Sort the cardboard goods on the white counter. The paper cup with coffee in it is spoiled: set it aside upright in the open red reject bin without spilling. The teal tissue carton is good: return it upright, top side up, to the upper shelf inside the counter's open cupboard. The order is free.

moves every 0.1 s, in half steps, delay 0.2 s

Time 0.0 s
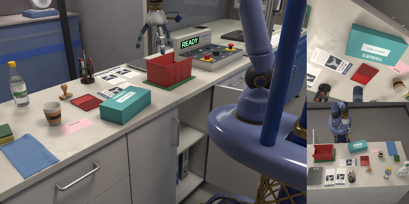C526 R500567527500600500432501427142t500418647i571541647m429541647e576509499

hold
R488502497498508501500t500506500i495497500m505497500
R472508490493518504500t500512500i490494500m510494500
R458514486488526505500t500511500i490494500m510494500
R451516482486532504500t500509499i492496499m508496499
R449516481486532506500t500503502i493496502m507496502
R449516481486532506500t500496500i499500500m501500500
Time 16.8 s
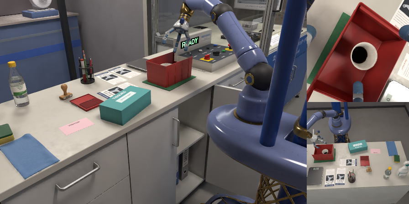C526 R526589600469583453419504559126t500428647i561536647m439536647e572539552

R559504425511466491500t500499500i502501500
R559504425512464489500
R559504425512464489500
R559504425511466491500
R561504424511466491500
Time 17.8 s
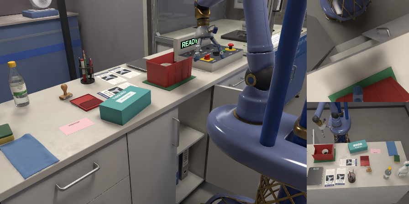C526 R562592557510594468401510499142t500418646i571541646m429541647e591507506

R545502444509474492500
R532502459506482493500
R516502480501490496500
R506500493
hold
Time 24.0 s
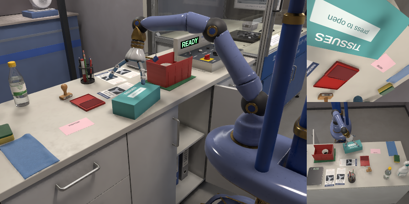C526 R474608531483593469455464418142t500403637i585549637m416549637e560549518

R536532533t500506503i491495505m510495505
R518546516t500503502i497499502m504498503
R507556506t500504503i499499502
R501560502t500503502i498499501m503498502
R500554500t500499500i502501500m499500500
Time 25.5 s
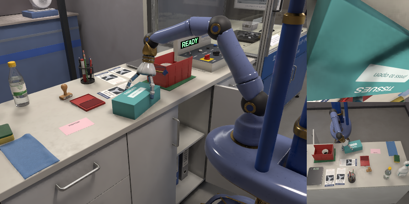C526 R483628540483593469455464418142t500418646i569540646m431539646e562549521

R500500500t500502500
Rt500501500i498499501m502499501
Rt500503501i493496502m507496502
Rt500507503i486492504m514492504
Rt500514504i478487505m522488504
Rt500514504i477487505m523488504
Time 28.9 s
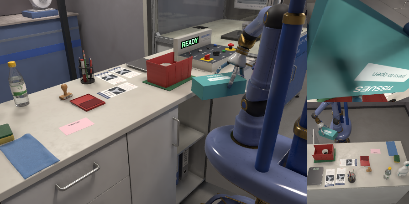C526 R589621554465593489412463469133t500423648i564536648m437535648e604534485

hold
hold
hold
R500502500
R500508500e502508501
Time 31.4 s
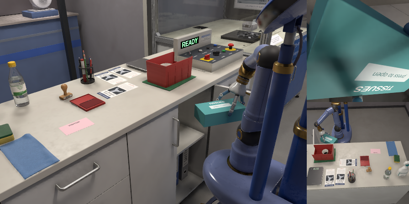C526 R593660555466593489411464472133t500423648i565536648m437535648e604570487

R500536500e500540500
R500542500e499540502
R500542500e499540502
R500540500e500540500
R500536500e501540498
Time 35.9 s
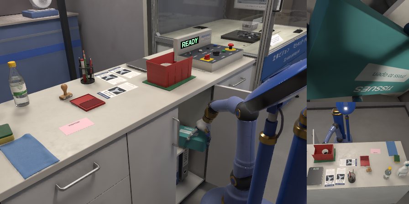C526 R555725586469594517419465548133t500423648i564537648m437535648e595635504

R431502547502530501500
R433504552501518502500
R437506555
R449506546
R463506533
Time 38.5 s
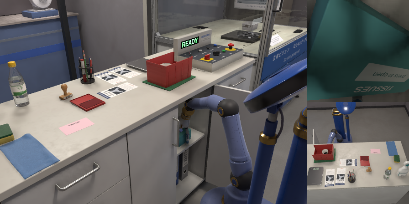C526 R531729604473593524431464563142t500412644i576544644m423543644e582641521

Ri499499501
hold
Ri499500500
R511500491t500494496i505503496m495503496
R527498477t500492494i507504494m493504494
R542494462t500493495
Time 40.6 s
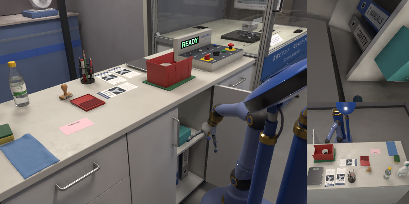C526 R566722573473593524431464563142t500403637i584548637m416548637e604634485

hold
hold
hold
hold
hold
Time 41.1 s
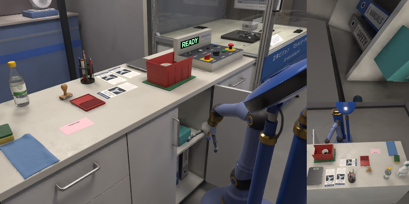C526 R566722573473593524431464563142t500403637i584548637m416548637e604634486

hold
hold
hold
hold
hold
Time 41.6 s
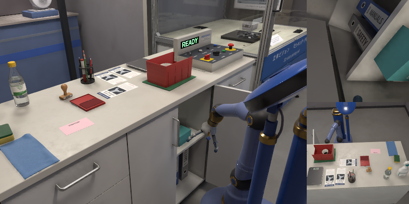C526 R566722573473593524431464563142t500403637i584548637m416548637e604634486

done
